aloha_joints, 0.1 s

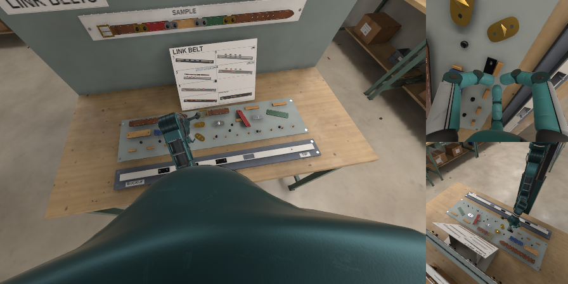R joints -15 12 114 -13 -89 -163, 476 77 41, 0 0 -100, -99 11 0, 13, tips 0 -14 136, 13 7 137, -13 7 137. Torso joints 695. Base. Head -8 62. Camera 94 -9 713, 46 -7 -89, -15 -99 0
[-0.256, 0.210, 1.996, -0.234, -1.546, -2.848, 0.09, 0.000, -0.014, 0.136, 0.013, 0.007, 0.137, -0.013, 0.007, 0.137, 0.695, 0.000, 0.000, 0.000, -0.146, 1.089]

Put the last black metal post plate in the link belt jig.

[-0.279, 0.234, 1.916, -0.209, -1.474, -2.873, 0.09, 0.000, -0.014, 0.136, 0.013, 0.007, 0.137, -0.013, 0.007, 0.137, 0.695, 0.000, 0.000, 0.000, -0.146, 1.089]
